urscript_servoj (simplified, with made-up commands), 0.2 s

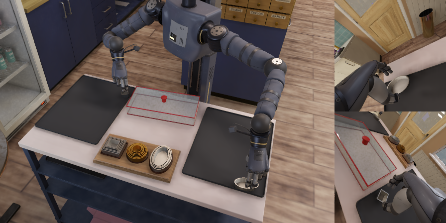R joints 48 34 -50 118 59 -80 7, 462 -48 70, 0 0 -100, 53 85 0, 45, tips 15 17 124, 23 77 126, 6 77 125, -10 40 66, -21 39 59. L joints 66 90 -75 70 77 -47 27, 462 733 70, 0 0 -100, -77 -64 0, 60, tips 15 -9 125, 24 -85 126, 6 -84 125, -10 -41 66, -21 -40 60. Torso joints 636. Base. Camera 1177 993 1039, -52 -52 -68, -72 69 2
right: servoj([0.8408, 0.5893, -0.8691, 2.0661, 1.0295, -1.3879, 0.1303])
right: rq_move(136)
right: set_thumb([0.015, 0.017, 0.124])
right: set_index([0.023, 0.077, 0.126])
right: set_middle([0.006, 0.077, 0.125])
right: set_ring([-0.010, 0.040, 0.066])
right: set_little([-0.021, 0.039, 0.059])
left: servoj([1.1479, 1.5678, -1.3151, 1.2239, 1.3463, -0.8178, 0.4770])
left: rq_move(95)
left: set_thumb([0.015, -0.009, 0.125])
left: set_index([0.024, -0.085, 0.126])
left: set_middle([0.006, -0.084, 0.125])
left: set_ring([-0.010, -0.041, 0.066])
left: set_little([-0.021, -0.040, 0.060])
set_torso([0.636])
set_base([0.000, 0.000, 0.0000])

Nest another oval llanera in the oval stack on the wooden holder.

right: rq_move(135)
right: set_index([0.024, 0.076, 0.126])
left: servoj([1.1205, 1.5574, -1.3334, 1.2114, 1.3531, -0.7742, 0.4855])
left: set_thumb([0.015, -0.009, 0.124])
left: set_index([0.024, -0.085, 0.125])
left: set_middle([0.006, -0.085, 0.125])
left: set_little([-0.021, -0.040, 0.059])
set_base([0.000, 0.000, 0.0002])
